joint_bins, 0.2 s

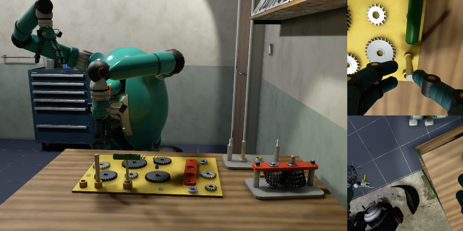R joints 106 72 -46 115 126 -115 -11, 314 -198 402, 0 0 -100, 0 100 0, 126, tips 0 -75 146, 12 74 147, -12 74 147. L joints 95 59 -83 69 -79 86 54, 569 295 167, -1 0 -100, 91 41 -1, 18, tips 0 18 146, 12 -17 146, -12 -17 147. Torso joints 480. Base. Camera 1348 933 507, -87 -42 -24, -44 90 1

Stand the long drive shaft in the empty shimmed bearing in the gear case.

128 128 128 128 128 128 129 255 128 128 128 128 128 128 128 128 128 125 117 127 115 126 124 125 35 128 128 128 128 128 128 128 128 128 128 128 128 128
